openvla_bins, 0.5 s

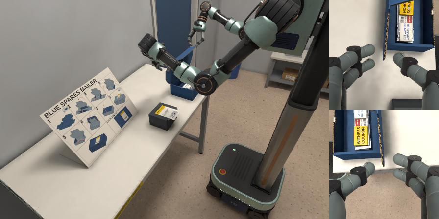R 197 -442 1330, -31 93 18, -83 -36 42, 25, tips 0 -22 145, 12 21 146, -12 21 147. L 1 -230 1097, 32 27 91, 85 33 -40, 25, tips 0 22 146, 12 -21 146, -12 -21 146. Base. Camera 750, -6 -76 -64

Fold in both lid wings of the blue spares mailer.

119 154 130 128 126 126 52 128 128 128 128 128 128 128 128 128 134 137 150 129 126 127 53 128 128 128 128 128 128 128 128 128 128 128 128
